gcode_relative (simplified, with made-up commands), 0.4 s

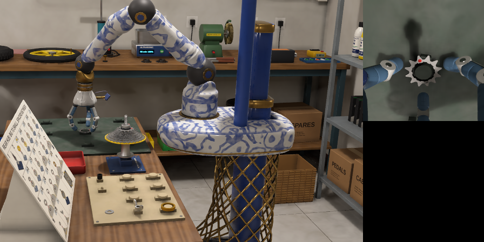R 498 -96 32, 0 1 -100, 32 95 1, 61, tips 0 -39 147, 34 19 147, -34 19 147. Base. Camera 602 2030 689, -22 -93 -28, -98 21 4

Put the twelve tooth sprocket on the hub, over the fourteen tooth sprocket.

G91 G1 X0.2 Y0.2 Z-11.6 A0.0 B0.0 C0.0 S61.8
